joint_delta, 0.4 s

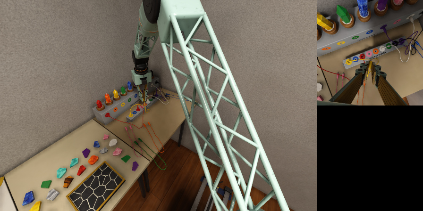R joints -19 46 86 -1 43 -2, 894 299 163, 10 2 -100, 38 -93 1, 11. Torso joints 155. Base. Head -2 40. Camera 65 207 775, 77 -3 -64, -4 -100 0

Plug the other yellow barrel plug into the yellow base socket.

R447528439538535290489 B500500500
